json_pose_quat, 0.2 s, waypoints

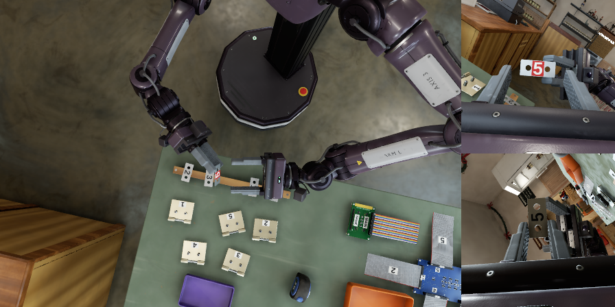R 507 244 1031, 3 100 -1, -61 1 -79, 24. L 483 299 1028, 76 -64 7, -60 -66 45, 68. Camera 504 310 1829, -6 -8 -100, -76 65 0
{"right": {"position": [0.507, 0.244, 1.031], "rotation": [0.670, -0.668, 0.237, 0.219], "gripper": 0.024}, "left": {"position": [0.483, 0.299, 1.028], "rotation": [0.406, 0.676, -0.078, 0.609], "gripper": 0.068}}

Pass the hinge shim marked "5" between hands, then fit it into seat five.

{"right": {"position": [0.506, 0.245, 1.031], "rotation": [0.670, -0.669, 0.236, 0.219], "gripper": 0.021}, "left": {"position": [0.483, 0.299, 1.029], "rotation": [0.407, 0.677, -0.079, 0.608]}}
